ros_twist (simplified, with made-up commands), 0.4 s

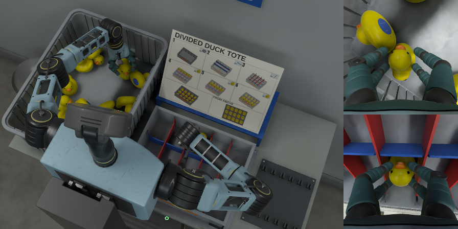R 353 -168 62, 25 -10 -96, 1 100 -10, 25, tips 18 -21 130, 19 20 131, -19 21 130, -19 -22 131. L 552 242 63, -14 -22 -97, -59 80 -10, 47, tips 18 31 131, 19 -32 131, -19 -31 131, -19 31 131. Base. Camera -240 -343 1699, 37 18 -91, 40 -92 -1

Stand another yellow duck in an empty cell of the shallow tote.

right_twist: {linear: {x: 0.000, y: 0.000, z: -0.002}, angular: {x: 0.00, y: 0.00, z: 0.00}}
right_gripper: {position: 0.029}
right_thumb: {thumb_x: 0.002, thumb_y: -0.036, thumb_z: 0.008}
right_index: {index_x: -0.003, index_y: 0.055, index_z: 0.017}
right_middle: {middle_x: -0.003, middle_y: 0.053, middle_z: 0.015}
right_ring: {ring_x: -0.003, ring_y: -0.056, ring_z: 0.018}
left_twist: {linear: {x: -0.002, y: -0.001, z: -0.005}, angular: {x: 0.00, y: 0.00, z: 0.00}}
left_gripper: {position: 0.027}
left_thumb: {thumb_x: 0.000, thumb_y: -0.019, thumb_z: 0.000}
left_index: {index_x: 0.000, index_y: 0.018, index_z: -0.001}
left_middle: {middle_x: 0.000, middle_y: 0.015, middle_z: -0.001}
left_ring: {ring_x: 0.000, ring_y: -0.015, ring_z: -0.001}
cmd_vel: {linear: {x: 0.000, y: 0.000}, angular: {z: 0.000}}
